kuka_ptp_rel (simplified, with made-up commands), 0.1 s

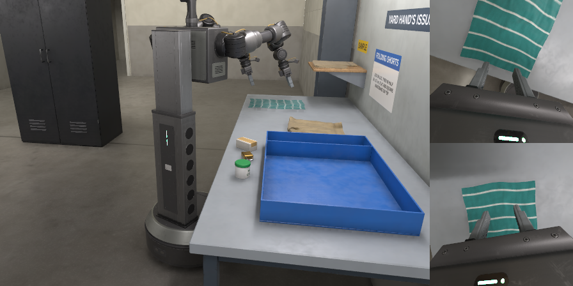R joints 101 13 -126 61 -74 3 13, 687 -305 957, 19 -35 -92, -82 -57 4, 50. L joints 108 -5 -126 80 -37 13 -52, 588 -70 958, 17 -29 -94, -82 -57 3, 50. Torso joints 751. Base. Camera -1432 -1216 1359, 76 55 -34, 58 -81 0

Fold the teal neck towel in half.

R: PTP_REL {A1 -1.27, A2 -0.85, A3 -0.53, A4 -3.19, A5 0.27, A6 -0.24, A7 1.34}
L: PTP_REL {A1 -1.17, A2 -0.26, A3 0.25, A4 -0.60, A5 0.30, A6 -1.14, A7 -3.65}
SET_torso({t1 1.0})
